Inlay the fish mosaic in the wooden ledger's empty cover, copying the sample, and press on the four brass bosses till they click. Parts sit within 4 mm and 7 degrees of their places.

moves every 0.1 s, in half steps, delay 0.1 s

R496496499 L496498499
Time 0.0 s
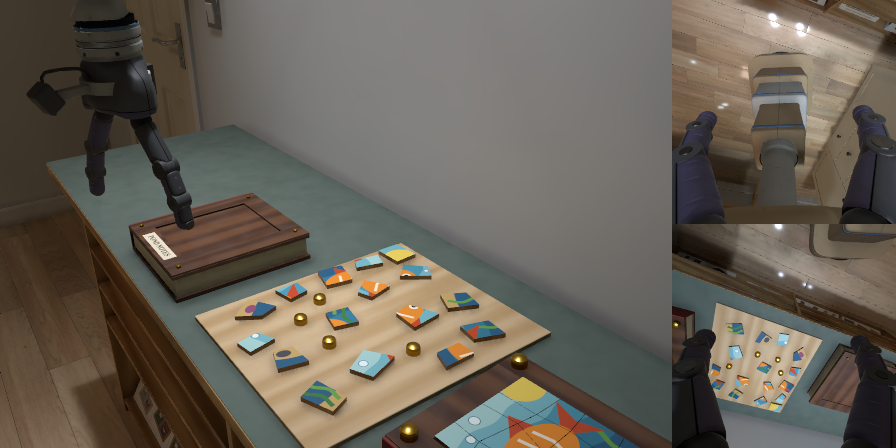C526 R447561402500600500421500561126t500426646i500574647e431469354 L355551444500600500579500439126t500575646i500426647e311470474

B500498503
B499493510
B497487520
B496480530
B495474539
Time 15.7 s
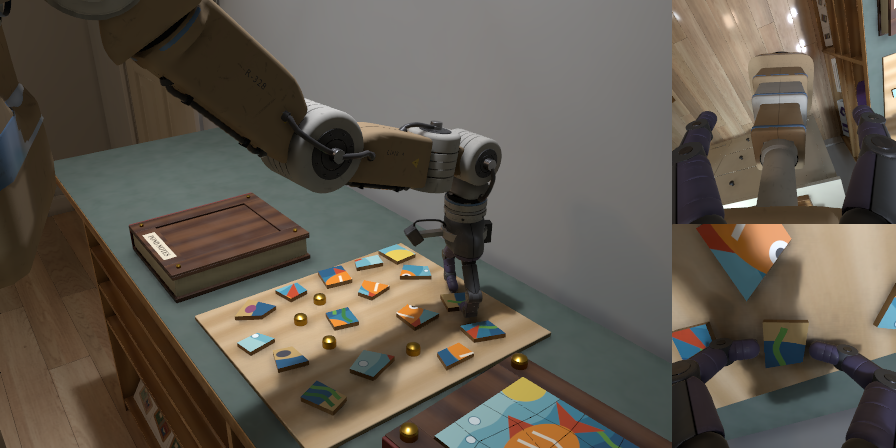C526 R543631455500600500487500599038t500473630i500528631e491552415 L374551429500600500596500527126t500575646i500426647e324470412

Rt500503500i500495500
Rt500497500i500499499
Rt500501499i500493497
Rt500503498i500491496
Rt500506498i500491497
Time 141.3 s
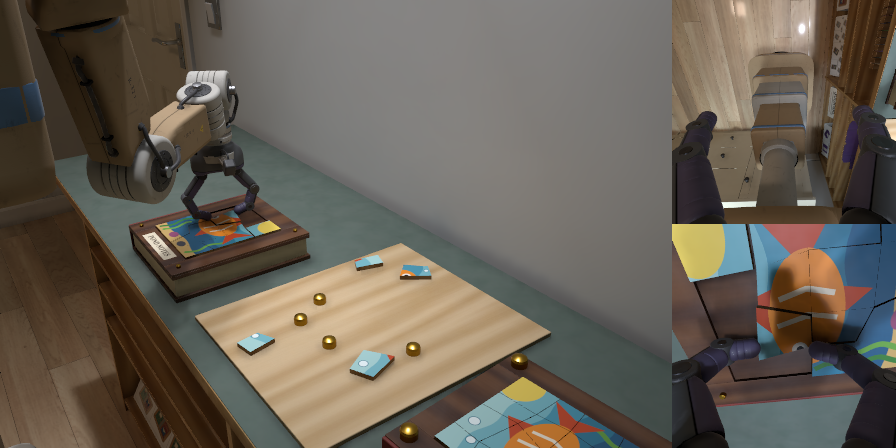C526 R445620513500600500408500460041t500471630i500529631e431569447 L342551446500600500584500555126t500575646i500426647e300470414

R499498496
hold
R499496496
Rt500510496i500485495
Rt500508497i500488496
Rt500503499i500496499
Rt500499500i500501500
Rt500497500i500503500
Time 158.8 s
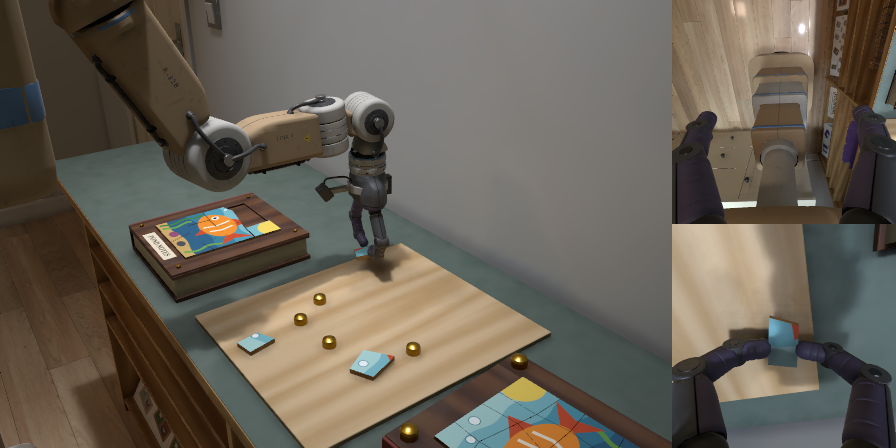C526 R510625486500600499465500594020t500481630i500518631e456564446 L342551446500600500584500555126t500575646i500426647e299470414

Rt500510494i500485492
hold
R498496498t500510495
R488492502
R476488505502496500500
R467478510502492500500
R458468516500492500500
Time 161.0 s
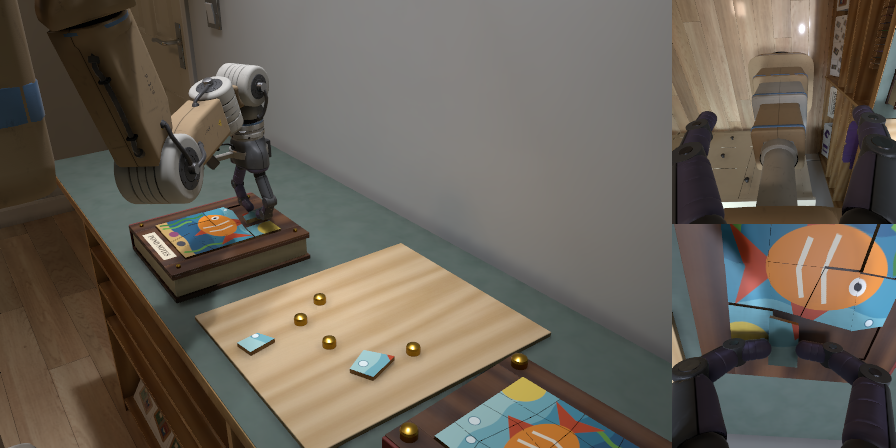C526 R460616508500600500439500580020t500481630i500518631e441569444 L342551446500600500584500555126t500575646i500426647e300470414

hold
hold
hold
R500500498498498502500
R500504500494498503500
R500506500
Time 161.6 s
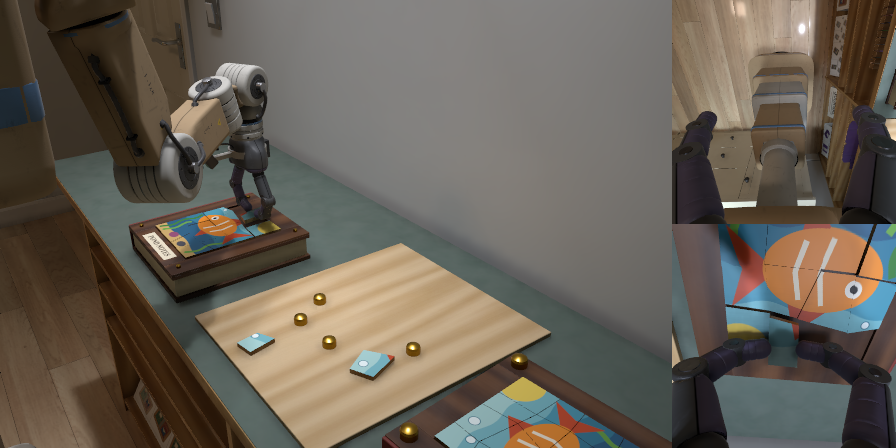C526 R460617508499600499439500579020t500481630i500518631e440569444 L342551446500600500584500555126t500575646i500426647e300470414

R500508498
R499508496
R499504496
R499500496
hold
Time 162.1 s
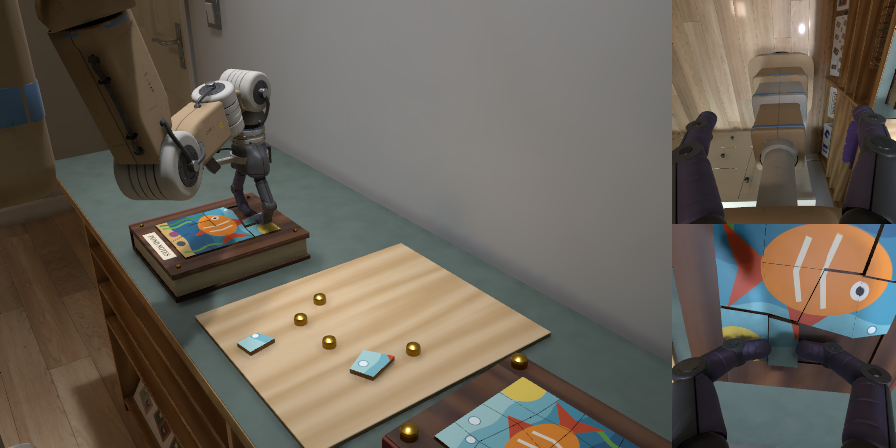C526 R460619508499600497439501579020t500481630i500518631e440569445 L342551446500600500584500555126t500575646i500426647e300470414

R499498496
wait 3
Rt500505497i500493497
Rt500499500i500499500
Rt500498500i500502500
hold
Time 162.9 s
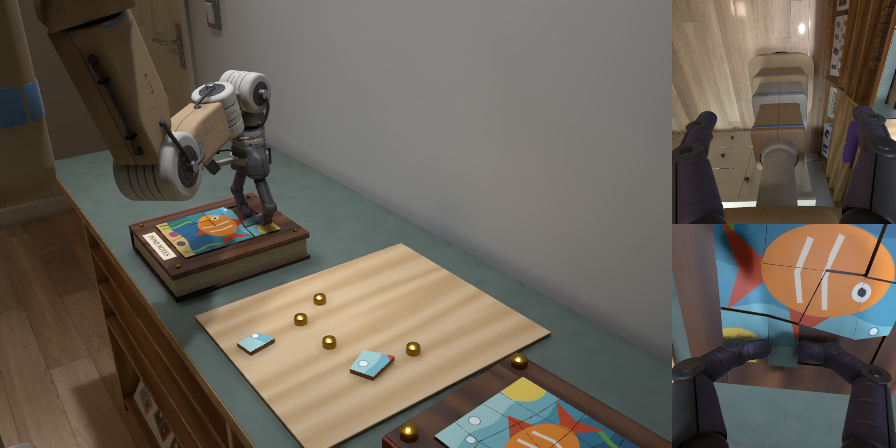C526 R460620508499600497439501579021t500481630i500518631e440569445 L342551446500600500584500555126t500575646i500426647e300470414

hold
hold
R499494496
R499488496
R505486489500502500500
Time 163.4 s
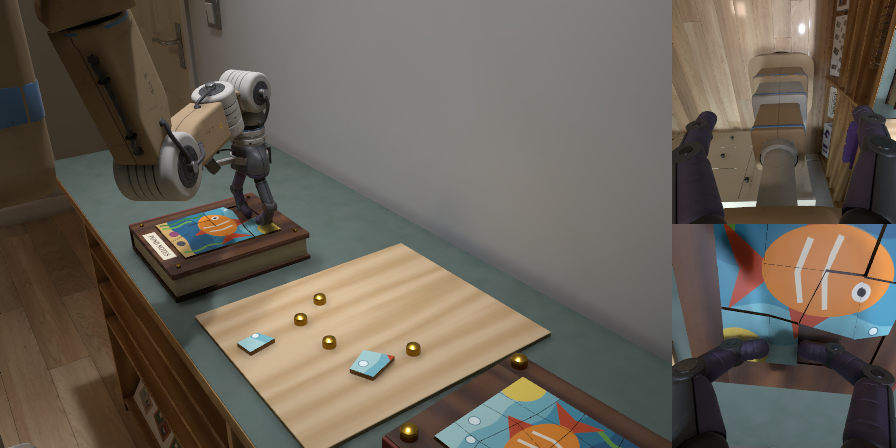C526 R460619508499600497439501579024t500479630i500520631e440569445 L342551446500600500584500555126t500575646i500426647e300470414

R511484478500506500500
R521486461500512500500t500490500i500511500
R533488439500518500500t500489500i500512500e517506460
R540492422500524500500
R549494407500528498500
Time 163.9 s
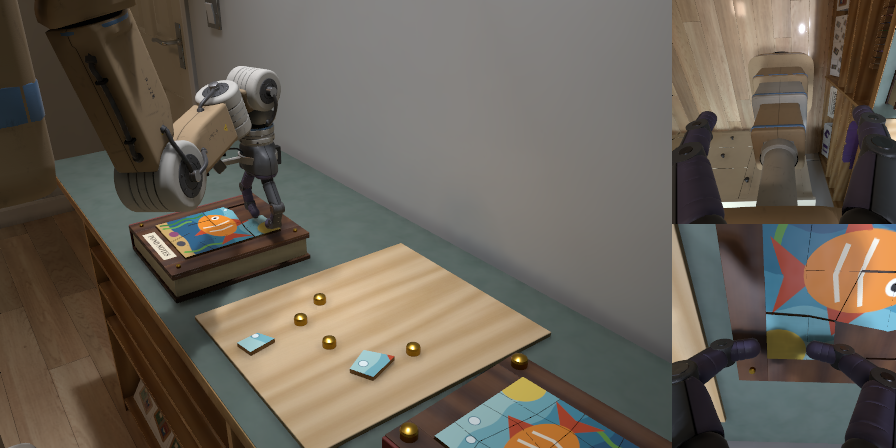C526 R467616495498600498450501587044t500469630i500530631e443570435 L342551446500600500584500555126t500575646i500426647e300470414

R555496398500532498500
R555498398500532498500
R555502398498532498500
R555506398498532498500
R554512400500530500500
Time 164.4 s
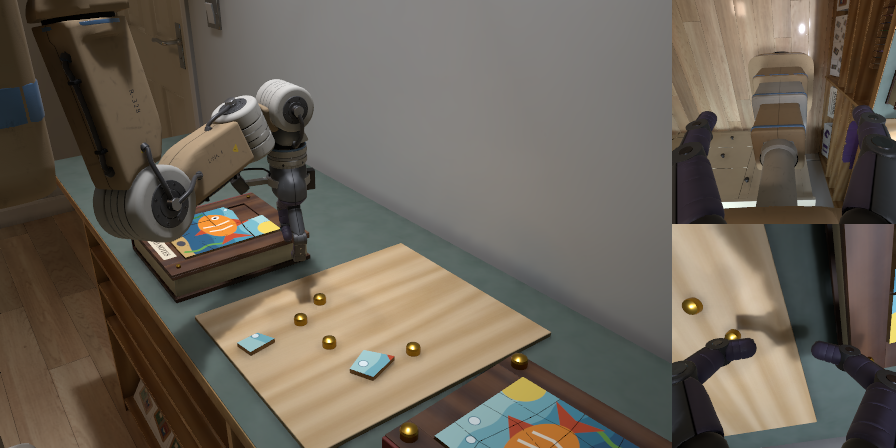C526 R481617470499600499475501597047t500468630i500532631e441571421 L342551446500600500584500555126t500575646i500426647e300470414

R554516400500530498500
R554520400498532498500
R554522402498532498500
R556522400498532498500
R554520402500530498500
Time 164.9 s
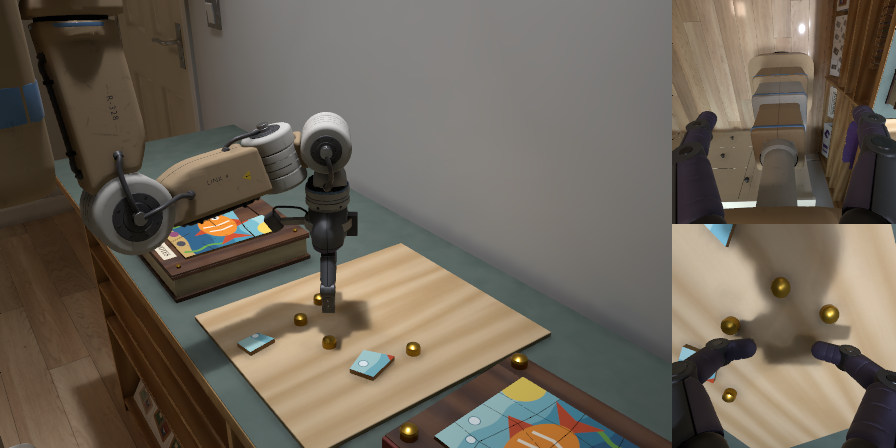C526 R496622443499600500505500600047t500468630i500532631e437571417 L342551446500600500584500555126t500575646i500426647e300470414

R550518405500530498500
R546512415498528498500
R539508428498522498500
R529504444498516498500
R518500465500510500500
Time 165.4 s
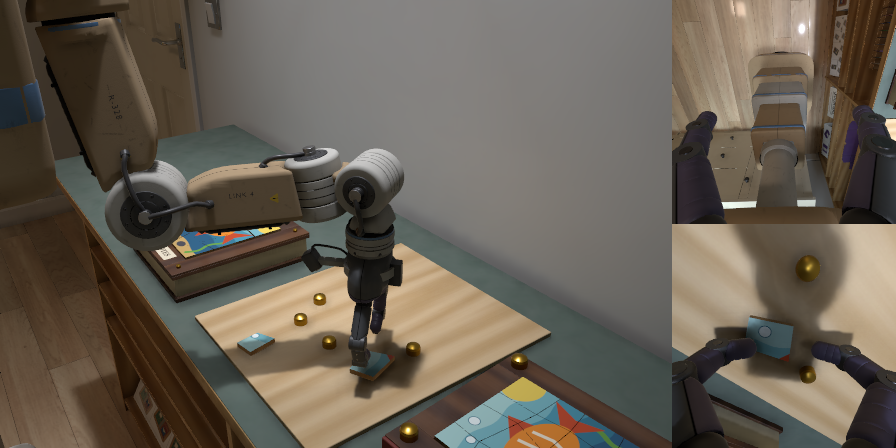C526 R509626420500600500531500595047t500468630i500532631e444571419 L342551446500600500584500555126t500575646i500426647e300470414

R511498478500506500500
R507498489498504500500
hold
hold
hold
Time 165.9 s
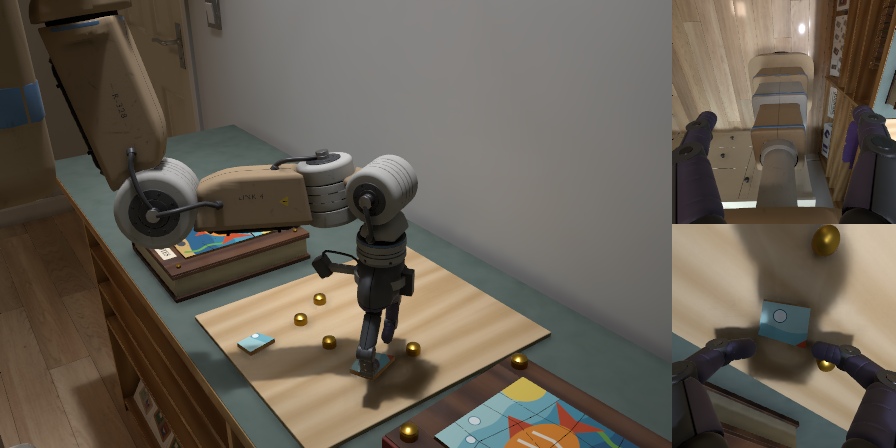C526 R511626417499600499534501594047t500468630i500532631e446570419 L342551446500600500584500555126t500575646i500426647e300470414

hold
R498508496502500498500
R495518495
R498516496
R500510498
R500506498
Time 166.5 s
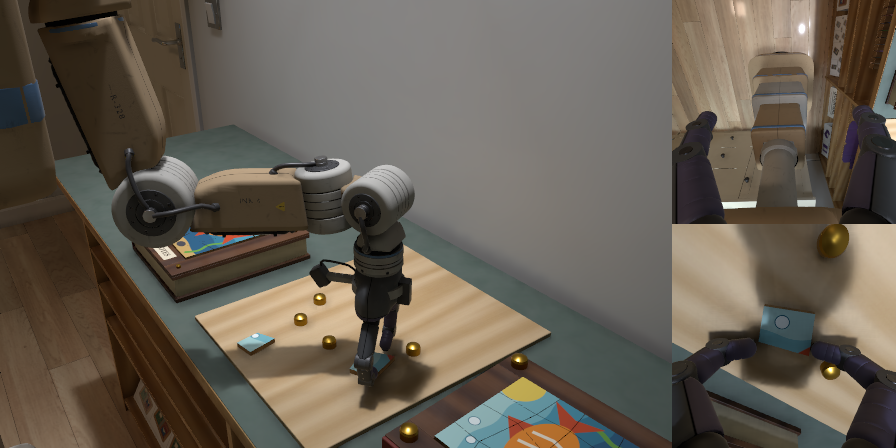C526 R511629417500600500534500594047t500468630i500532631e446571422 L342551446500600500584500555126t500575646i500426647e300470414

R500502498
R500500498
hold
hold
Rt500504500i500496500
hold
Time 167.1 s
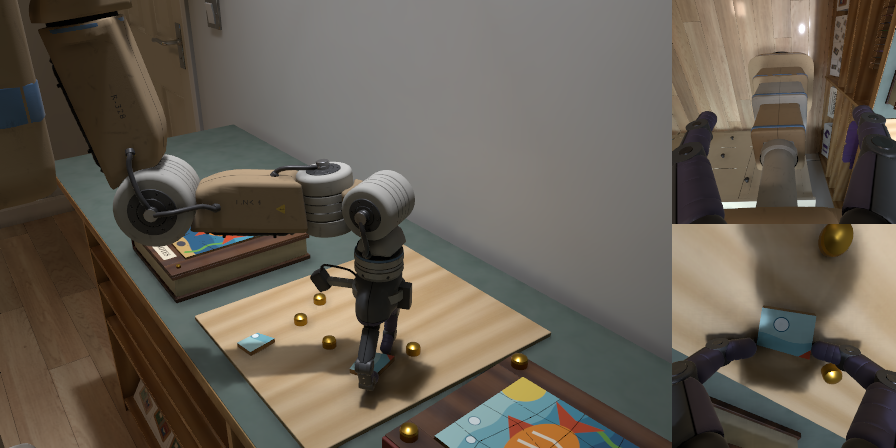C526 R511631417500600500534500594046t500469630i500531631e446571422 L342551446500600500584500555126t500575646i500426647e300470414

Ri500495500
Rt500504499i500496499
Rt500505498i500495498
R498496498t500506498i500494498
R498494498
R500486498i500493497
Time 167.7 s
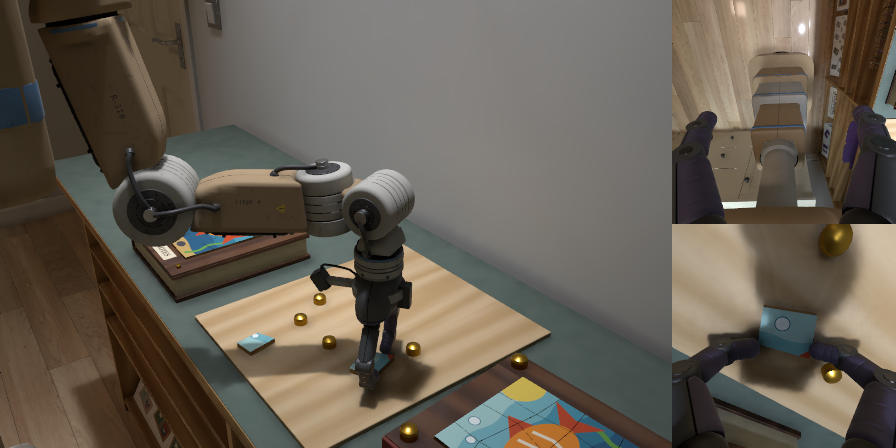C526 R511630417500600500534500594042t500471630i500530631e445571422 L342551446500600500584500555126t500575646i500426647e300470414

R499480496t500506498i500491497
R499478496
R500478498t500507497i500489496
R500482498
R500488498t500508497i500488495
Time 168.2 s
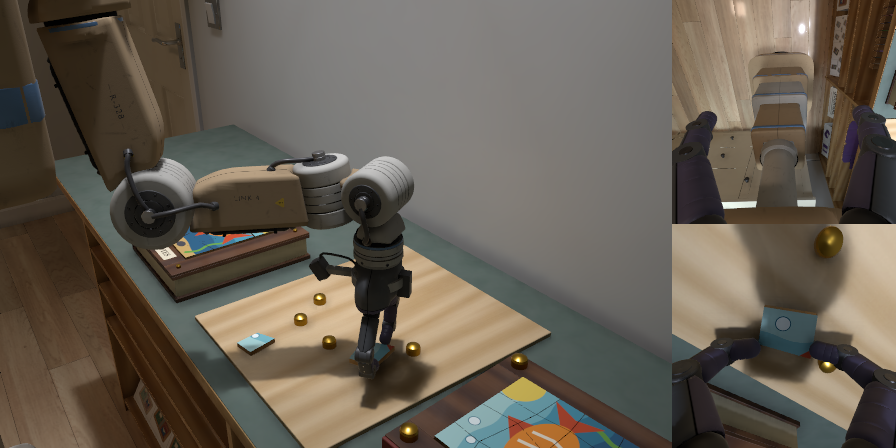C526 R511626417500600500534500594042t500471630i500530631e445570419 L342551446500600500584500555126t500575646i500426647e300470414

Rt500509497i500487495
R499496496i500486494
hold
Rt500510496i500484494
R498498500502502500500
R493496509502508500500
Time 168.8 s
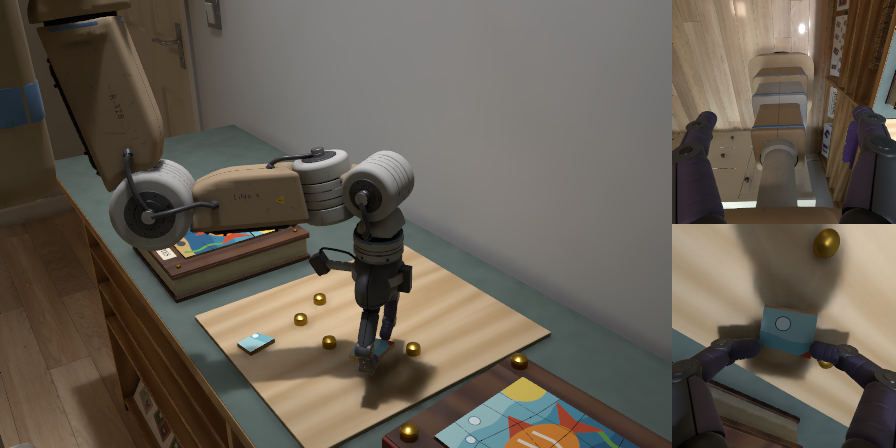C526 R511625417500600500534500594042t500471631i500530631e445570419 L342551446500600500584500555126t500575646i500426647e300470414

R487496522500514500500
R475496538500524500500i500485494e489502489
R466494551500532500500
R462490563500540500500
R457486572502546502500
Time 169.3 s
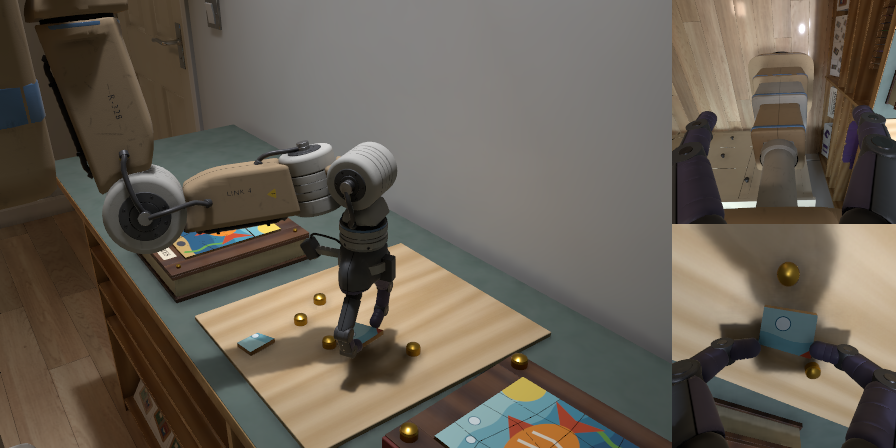C526 R506624425501600500550500587042t500472631i500530631e442571416 L342551446500600500584500555126t500575646i500426647e300470414

R455484572502548502500
R455484574502548500500
R453482575502548500500
R451480575504548501500
R455482572504546501500
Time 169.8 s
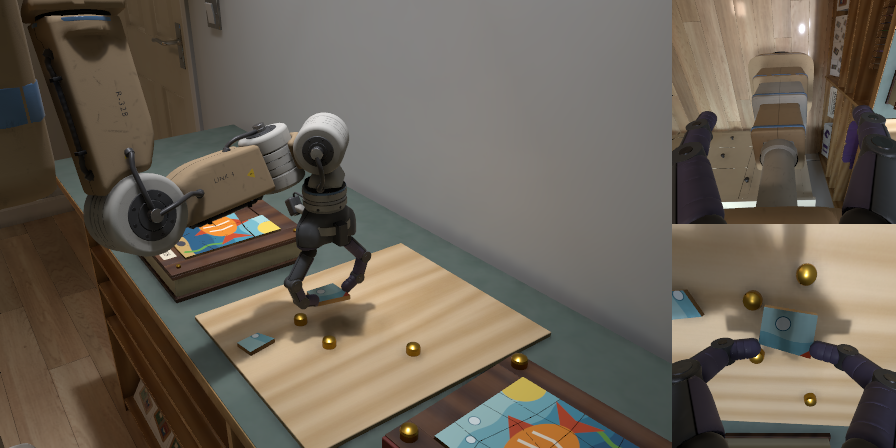C526 R492620448501600499585499552042t500472631i500530631e443569410 L342551446500600500584500555126t500575646i500426647e300470414

R455482576502548502500
R455484576502548502500
R455484576502548502500
R455486576502548502500
R455490576502548500500e527496551
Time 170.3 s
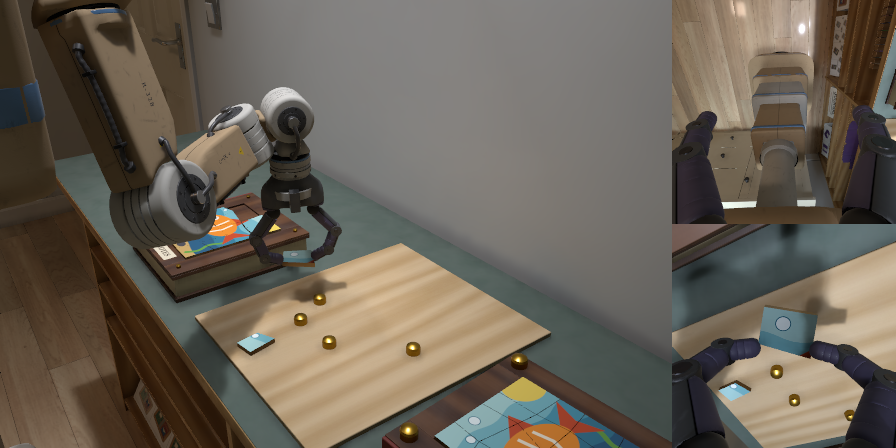C526 R480617467501600499599500513042t500472631i500530631e451568414 L342551446500600500584500555126t500575646i500426647e300470414

R453494577502548500500e522496558
R453494577502548502500e510498565
R455494574502546502500e501498568
R455494576504546501500e495496573
R455494576504548499500e488494576
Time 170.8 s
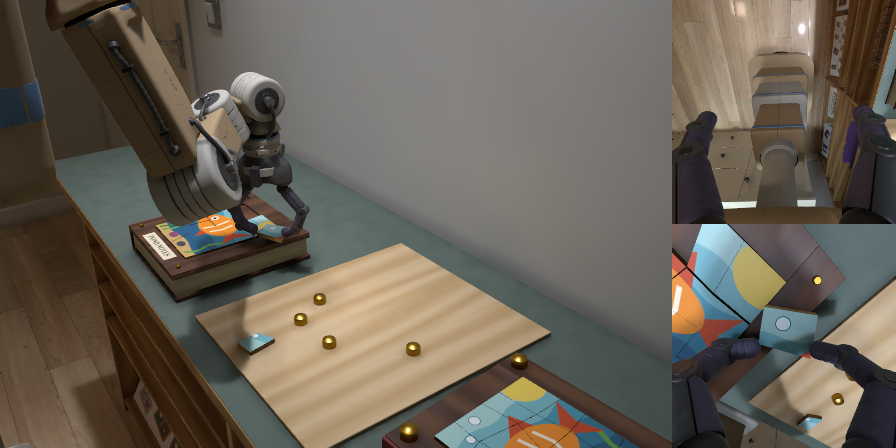C526 R466616491500600499593499464042t500472631i500530631e455567434 L342551446500600500584500555126t500575646i500426647e300470414

R455494576502548500500
R458496566502542502500
R461496559502538502500
R471494544502530500500
R480494531502522500500
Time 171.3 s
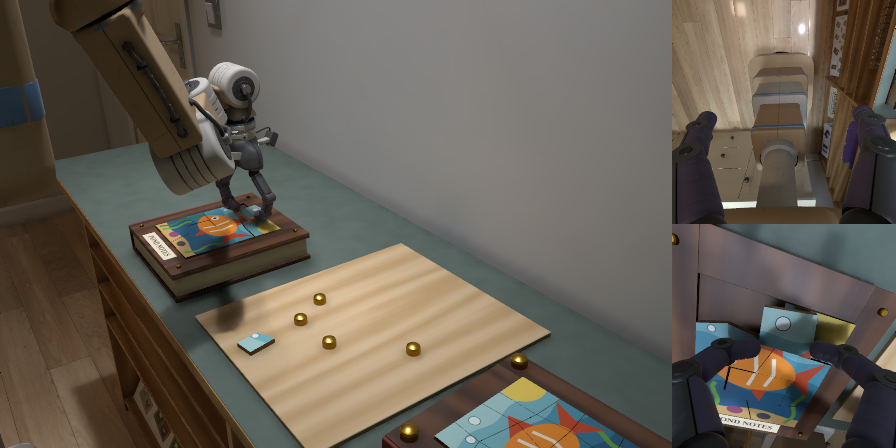C526 R455616511500600500571500430042t500472631i500530631e449564452 L342551446500600500584500555126t500575646i500426647e300470414

R488496518502512502500
R493496507500506500500
R496496501
R498496498502500500500
hold
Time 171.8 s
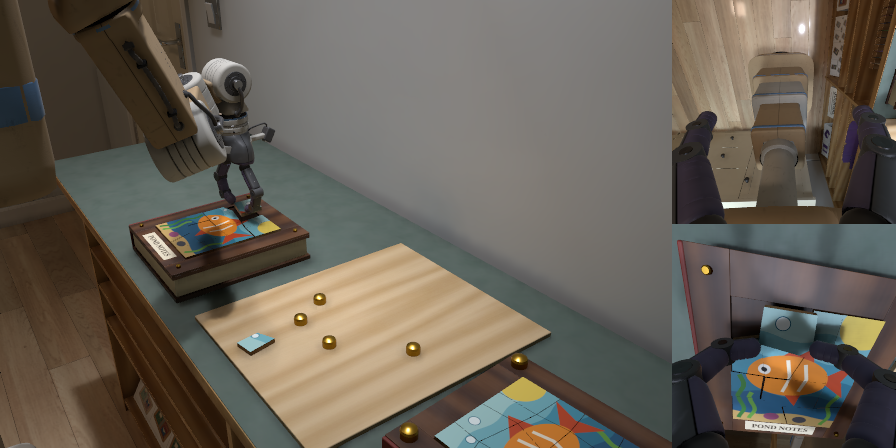C526 R453616515501600500565500424042t500472631i500530631e447564455 L342551446500600500584500555126t500575646i500426647e300470414

hold
R499500496
R499504496498500500500
R499506496
R499508496
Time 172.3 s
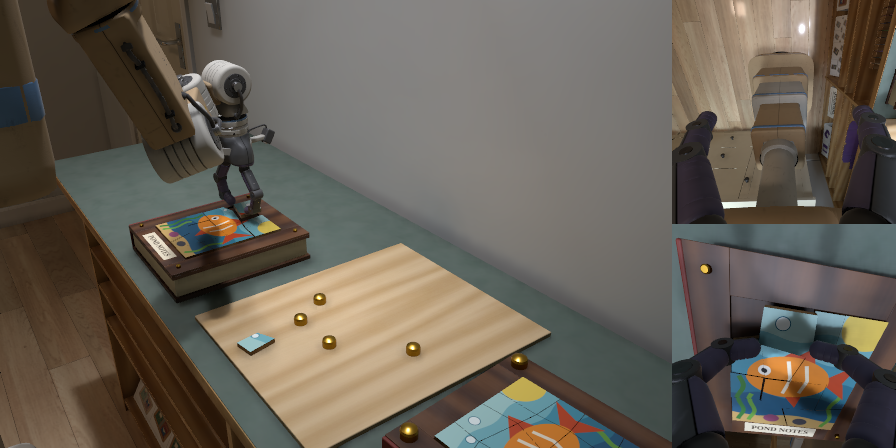C526 R453617515500600500565500424042t500472631i500530631e446564455 L342551446500600500584500555126t500575646i500426647e300470414

R498506496
R498504496
hold
R499498496
hold
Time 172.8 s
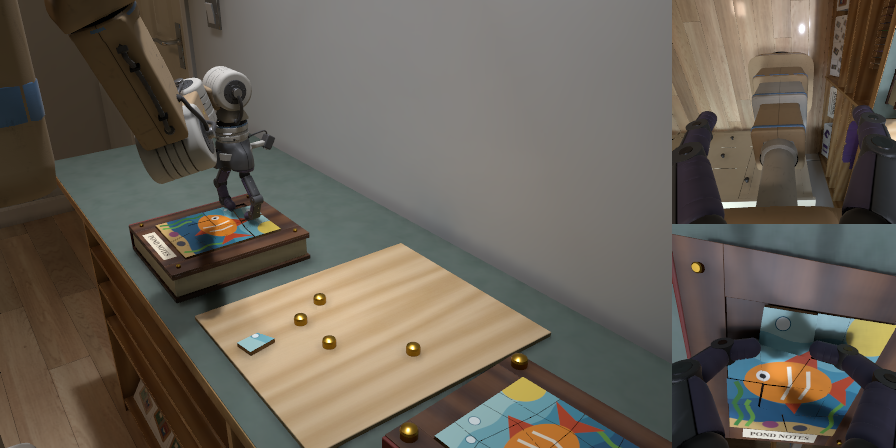C526 R453620514500600500565500424042t500472631i500530631e444564455 L342551446500600500584500555126t500575646i500426647e300470414

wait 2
Rt500505498i500492498
Rt500501500i500499500
Rt500498500i500502500
Rt500497500i500503500
hold
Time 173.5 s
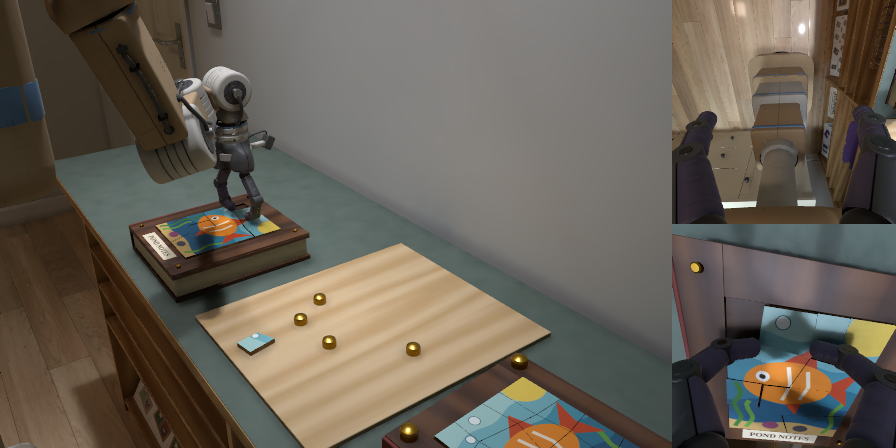C526 R453620514500600500565500424043t500471631i500531631e444564455 L342551446500600500584500555126t500575646i500426647e300470414

Rt500497500i500501500
R499494496
R499490496t500499500
R507486493
R518484486
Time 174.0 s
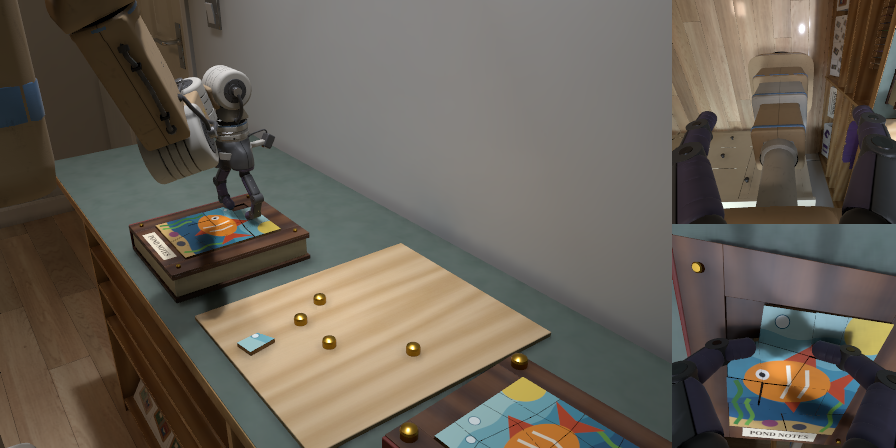C526 R453619514500600500565500424048t500467631i500532631e445564455 L342551446500600500584500555126t500575646i500426647e300470414

R533486474t500504499i500495499
R551488457
R565490443500498500500
R571494428t500506500i500495500e525510444
R574496418i500495500
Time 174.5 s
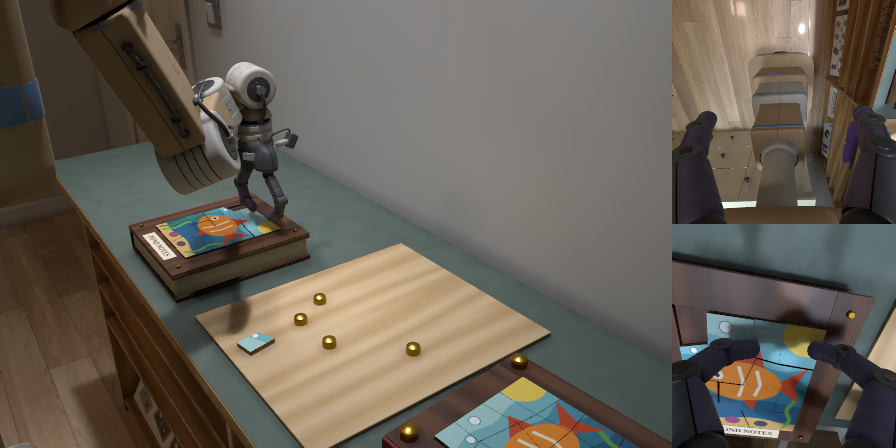C526 R468616502500600500565500424038t500472630i500527630e454566443 L342551446500600500584500555126t500575646i500426647e300470414

R569498410t500501500i500499500
R562498405500498500500t500503499i500494498
R554498404t500499499i500498499
R548498399t500504498i500491497
R537498396t500500501i500499500
